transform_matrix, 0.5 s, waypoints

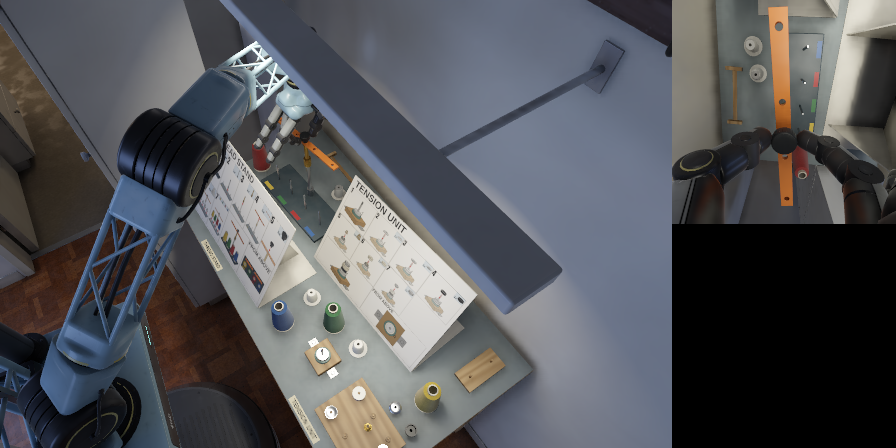R 715 460 1098, 0 0 -100, -99 -17 0, 26, tips 0 -25 176, 30 124 157, 0 24 178, -30 125 157. Base. Camera 419 -375 1982, 23 51 -83, 90 -44 -2
matrix: 0.168 -0.986 0.004 0.715 -0.986 -0.168 -0.001 0.460 0.002 -0.004 -1.000 1.098; gripper: 0.026; thumb: 0.000 -0.025 0.176; index: 0.030 0.124 0.157; middle: 0.000 0.024 0.178; ring: -0.030 0.125 0.157
base: 0.000 0.000 0.000

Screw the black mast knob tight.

matrix: -0.658 -0.753 0.000 0.715 -0.753 0.658 -0.003 0.461 0.002 -0.003 -1.000 1.099; gripper: 0.008; thumb: 0.000 -0.015 0.173; index: 0.030 0.111 0.168; middle: 0.000 0.010 0.173; ring: -0.030 0.111 0.168
